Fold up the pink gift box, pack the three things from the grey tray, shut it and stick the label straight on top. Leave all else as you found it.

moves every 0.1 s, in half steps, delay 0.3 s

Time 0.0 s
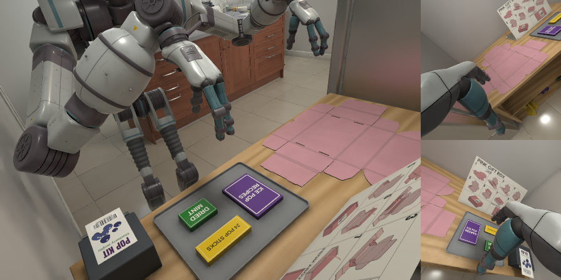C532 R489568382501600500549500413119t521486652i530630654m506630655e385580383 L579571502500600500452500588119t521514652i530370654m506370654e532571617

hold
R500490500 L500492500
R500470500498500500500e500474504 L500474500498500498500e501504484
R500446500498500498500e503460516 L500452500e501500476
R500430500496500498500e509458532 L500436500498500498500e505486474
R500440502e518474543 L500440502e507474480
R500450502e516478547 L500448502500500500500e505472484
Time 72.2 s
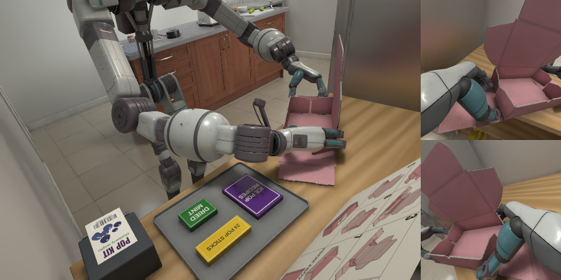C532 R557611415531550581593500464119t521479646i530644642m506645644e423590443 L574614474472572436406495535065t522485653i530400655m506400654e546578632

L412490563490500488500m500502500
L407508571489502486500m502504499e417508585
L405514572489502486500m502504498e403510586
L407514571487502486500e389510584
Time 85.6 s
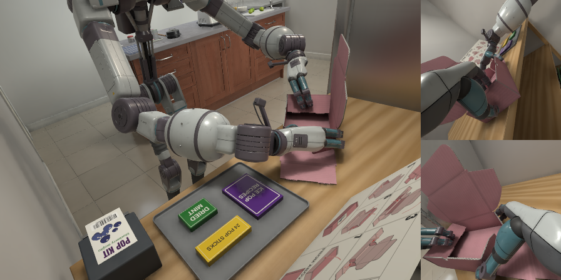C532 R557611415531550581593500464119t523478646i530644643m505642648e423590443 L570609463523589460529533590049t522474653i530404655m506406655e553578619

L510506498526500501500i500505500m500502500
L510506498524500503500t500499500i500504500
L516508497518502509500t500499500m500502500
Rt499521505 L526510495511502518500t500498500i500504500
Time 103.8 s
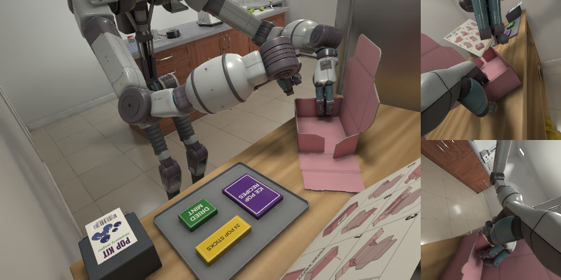C532 R560590451552583520507473596000t547577628i530552579m508550580e432582438 L584613457504599484527514595027t521465653i529418655m505418654e561575597

R466468447504506504500 L492452500t500497500i500502500
R483484471506508506500 L486416501500496500500t500501500i500498500m500499500
R495494482508510506500 L480408501500486500500t500505501i500496501m500498501
R497498484508512506500 L474434499500476502500m500498500
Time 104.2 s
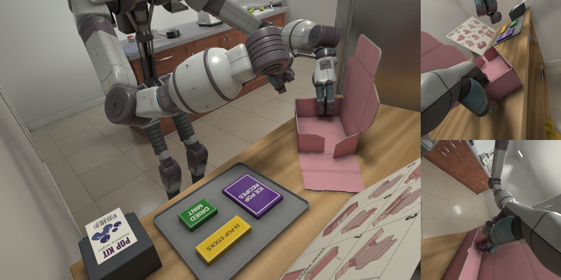C532 R550581436552583520507473596000t547577628i530552579m508550580e425577430 L584612457505599484523514596024t521464653i529420654m505419654e561575598

R495500484508512506500 L472466497498466502500
R493496484508512506500 L472482493498462502500
R493494482510512506500 L470494493498460502500
R495494482508512506500 L472496491498460500500
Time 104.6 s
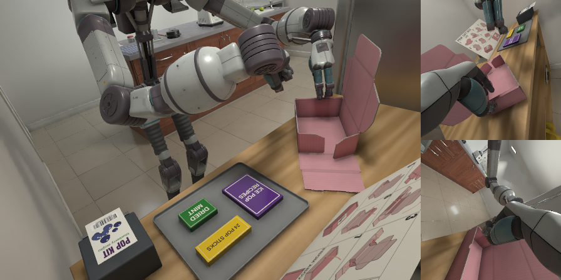C532 R548578431550584521515468594000t547577628i530552579m508550580e423576429 L580597457506599485514514598028t521466653i529417655m505417655e563571599

R495496482508512506500 L472498491498460500500
R495496484508512506500 L474498493498458502500
R493496484508514506500 L474496493498458502500
R493494484508514506500 L474498493498460500500
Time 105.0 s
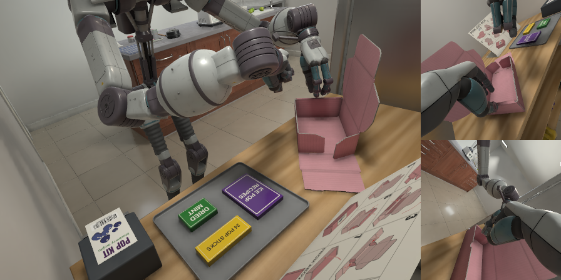C532 R546577427548585522524463590000t547577628i530552579m508550580e422576428 L575594456509599486487516598030t521467653i529417655m505417654e560576598

R493496482508512506500 L474500491498460500500
R495496482508512504500 L476502491498460500500
R495496482508512504500 L478506491498458500500
R495496484510512506500 L478508493500458500500
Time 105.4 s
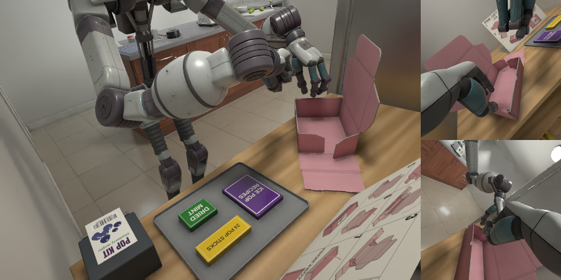C532 R545576424547586523534459585000t547577628i530552579m508550580e420577428 L570593455511599487459516590030t521467653i529417655m505417654e554584593

R493496484510512506500 L480508493500460502500
R493496484508512506500 L480508493500460502500
R493496482508512506500 L482512493500460500500
R495494482508512506500 L480512493500460500500
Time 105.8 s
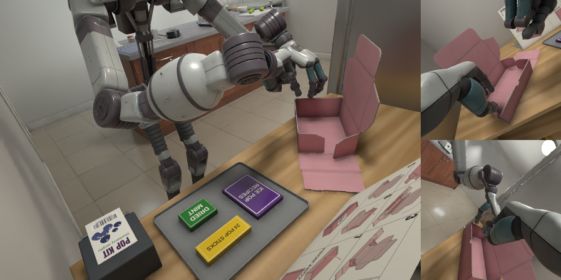C532 R544575421545586524542456579000t547577628i530552579m508550580e418577428 L565594453513598489435517574030t521467653i529417655m505417654e546592584

R495494482508512506500 L482510493500458500500
R495496484508512506500 L482510491500458502500e466516441
R493496484508512506500 L482512491500460502500e468512443
R493496484508512504500 L484510493500462500500e470510447
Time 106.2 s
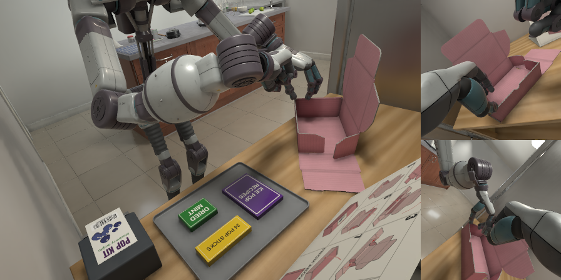C532 R543574417544586526551452572000t547577628i530552579m508550580e416577427 L561595452515599492415517549030t521467653i529417655m505417654e536599571

R498496488 L488508494502476500500
R500498496502504502500 L494502496502490500500
hold
R502500502500500500500
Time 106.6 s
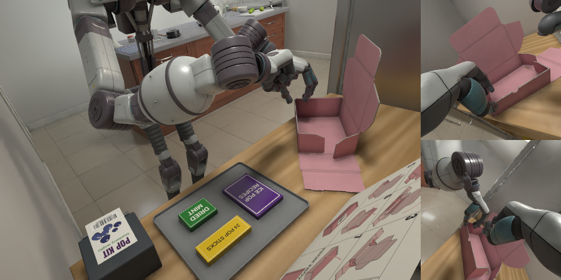C532 R541573414543586527558451565000t547577628i530552579m508550580e414577427 L558597451515599495405516526030t521467653i529417655m505417654e532601563

R500502500
hold
hold
hold
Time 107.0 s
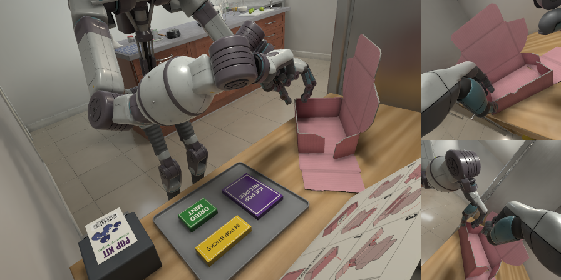C532 R541573414542586528559451564000t547577628i530552579m508550580e414577427 L558597451515599496404516522030t521467653i529417655m505417654e530601561

hold
R502496502 L502498500
hold
hold
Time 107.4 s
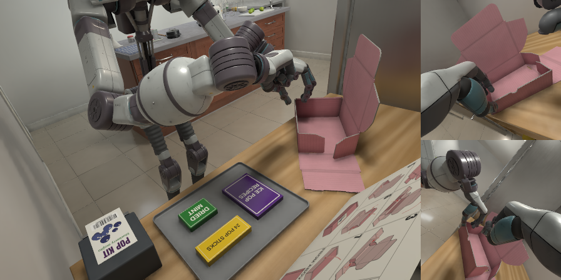C532 R541573414543586528559450564000t547577628i530552579m508550580e414578427 L558597450515599496404516522030t521467653i529417655m505417654e531601561

hold
Ri500499501
Rt499496505i500494515m500499505
Rt498476520i500499548m500502530
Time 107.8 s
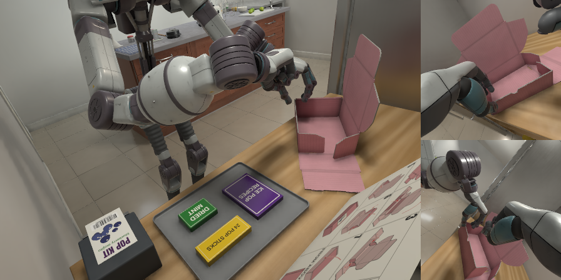C532 R542573414543586528559450564000t547577628i530552579m508550580e414577427 L558597450515599496404516522030t521467653i529417655m505417654e531601561

Rt487445528i502534573m499532564
Rt478425518i503576563m498571566
Rt476436505i502574533m499569544
Rt486463497i498547502m499545513
Rt493483496i498517497m500519500
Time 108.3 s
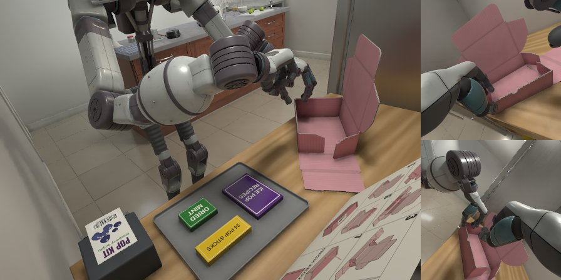C532 R542573414543586528559450564000t542541653i531561641m507560628e414577427 L558597450515599496404516522030t521467653i529417655m505417654e531601561

Rt497493497i498508497m500513499
Ri500507498
Rt499498499
Rt499501501i500502500m500499500 Li500501500m500501501
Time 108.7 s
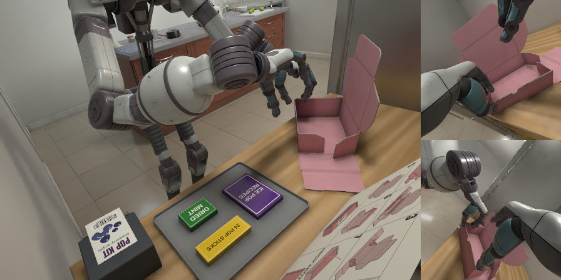C532 R542573414543586528559450564113t523490653i530624655m506622655e414577427 L558597450515599496404516522030t521467653i529417655m505417654e531601561

R498502496504508502500t499505501i500496500m500495500 L500502500
R498506494512520506500t500506502i500495501 L500506500t500499500m500501500
R496510492518530507500t500504501m500499500 L500510500
R498510492520534507500t500506501i500497501m500499500 L500512498i500501500m500501500
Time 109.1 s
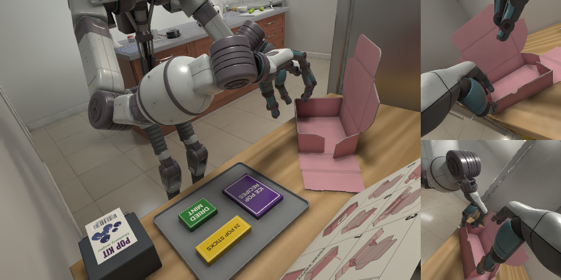C532 R542573414543586528559450564119t522487652i530629654m506630654e414577427 L558597450515599496404516522030t521467653i529417655m505417654e531601561

R498508492518534507500t500502500i500498500m500498500 L502510498
R498508492518534507500t500502500i500499500m500498500 L502510498t500499500
R496510492518534507500t500506501i500496500m500496500 L502510500
R496512492520534507500t500501500i500499500 L500512500i500501500m500501500
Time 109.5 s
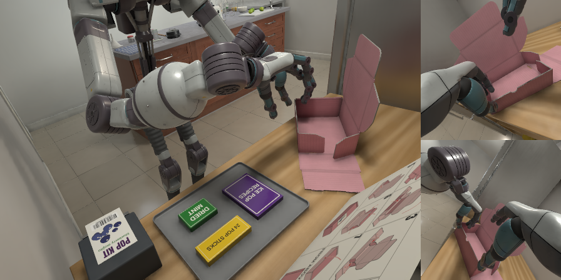C532 R541574412544585529571448547111t522493653i530624655m506626654e410582429 L558599450515599496404515522028t521466653i529418655m505418654e530601561

R498510492520534505500t500501500m500499500 L500512500t500499500
R498508492518534505500t500506500i500497500m500498500 L500512500i500502500
R498510492518532507500t500500499i500498499m500497500 L500512500t500498500m500501500
R498508492518532507500t500503500i500498500 L500512500t500499500
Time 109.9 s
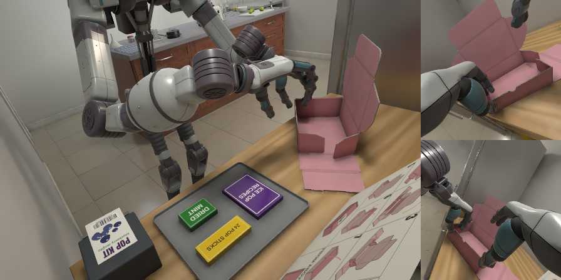C532 R541576411545584530583448521102t522498654i530619655m506622654e403586432 L558601450515599496404515522027t522465653i529419655m505419655e530602562

R498510492518534507500t500497499i500501499 L500512500t500498500m500502500
R496510494518534507500t500499500i500499500 L500512500i500501500
R496510494518534507500t499500500i500499500 L500510500
R498510494518534507500t500505501i500497501m500497501 L500510500i500501500m500501500
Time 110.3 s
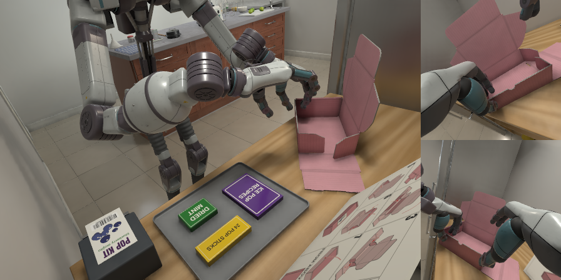C532 R540577409548582531587451494099t522500653i530618655m506619654e399590435 L558603450515599496404516522024t522464653i529421655m505420655e529602563

R498510492518534507500t500502500i500498500m500498500 L500510500t499499500i500501500
R498510492520532507500m500499500 L500510500i500501500m500501500
R498508492520532507500t500505500i500496500m500498499 L500512500t500498500i500501500m500501500
R500510494518534509500t500499500i501500500m499500500 L500512500t500499500i500501500
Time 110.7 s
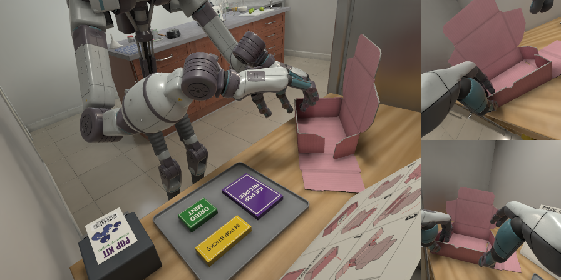C532 R540579407551581530585459467097t521500654i530617655m506618654e396594439 L558606450515599496404515522021t522463653i529421655m506421655e528603564

R498510494518534509500t500504500i500497500m500498500 L500512500t500499500i501501500m500502500
R498508494518534507500t500499500i500500499m500498501 L502510500t500499500
R498506494512524506500t500502500i500498500m500498500 L500508500i500501500
R500502498506512504500t500507500i500495500m500496500 L500504500
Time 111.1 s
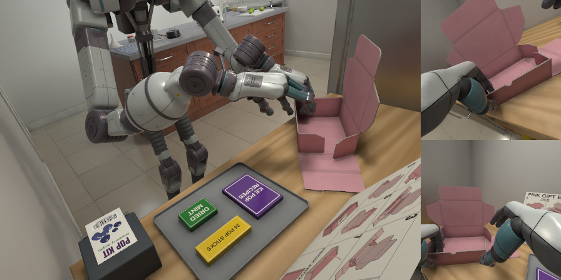C532 R539581405553579529576470443091t521504654i530613655m506616654e397598445 L558608450515599496404515522019t521461653i529423655m506422655e527604564

Rt500499500i500501501m500499500
Ri500502500 Lt500499500i500501500m500501500
Lt500496500i500505500m500505500
Lt500495500i500506500m500506500
